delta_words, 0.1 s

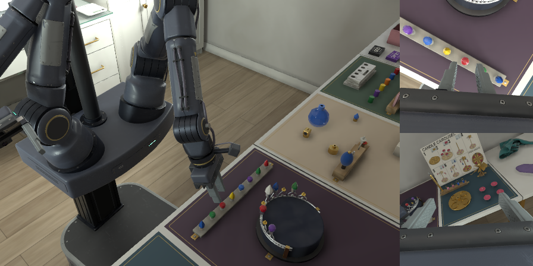R -383 509 493, 62 36 -70, -78 27 -56, 110. L 53 732 606, 33 94 -11, -31 0 -95, 31. Base. Camera 809, 0 65 76, 100 0 0

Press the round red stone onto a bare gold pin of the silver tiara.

R right 0 tipaway 0 L right 1 down 8 B500500500
